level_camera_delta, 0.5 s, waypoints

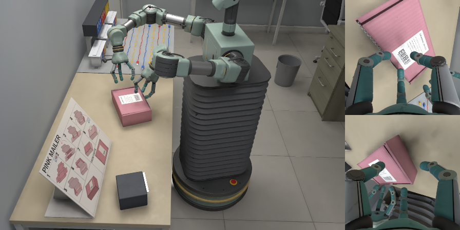R -242 989 1499, 16 89 -43, 64 23 73, 84, tips 0 -51 147, 44 25 147, -39 28 146. L -134 990 1381, -45 88 -16, -81 -48 -33, 49, tips 0 28 147, 28 -22 148, -27 -22 148. Base. Camera 1105, 2 64 77, 100 -3 0

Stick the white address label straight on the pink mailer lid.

R521442564513513506502t500500500i500500500m495498500 L567440367519501488491i497507499m503507499 B500500500
